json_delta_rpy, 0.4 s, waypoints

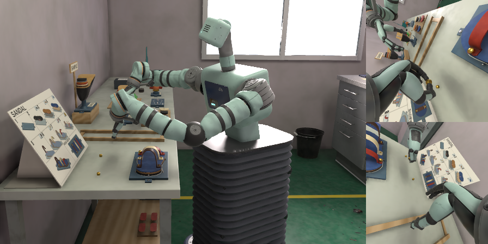R 469 -233 152, 0 1 -100, 95 30 0, 71, tips 13 -3 104, 18 81 105, 3 81 106. L 591 -46 95, 31 -14 -94, 43 90 1, 3, tips 15 -27 90, 15 -49 91, 5 -36 57. Base. Camera 1001 1307 548, -45 -85 -27, -88 47 1

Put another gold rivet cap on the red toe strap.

{"right": {"position": {"x": -0.1, "y": 0.4, "z": 0.1}, "index": {"index_x": 0.0, "index_y": 0.2, "index_z": 0.0}, "middle": {"middle_x": 0.0, "middle_y": 0.2, "middle_z": 0.0}}, "left": {"position": {"x": -147.5, "y": 72.1, "z": 4.6}, "rotation": {"roll": -0.4, "pitch": 0.3, "yaw": -1.4}, "grip": 0.00, "thumb": {"thumb_x": 0.1, "thumb_y": -1.9, "thumb_z": -0.6}, "index": {"index_x": 0.3, "index_y": 1.9, "index_z": -0.9}, "middle": {"middle_x": 0.0, "middle_y": 0.0, "middle_z": -0.1}}, "base": {"forward": -0.1, "left": 0.0, "turn_left": 0.0}}
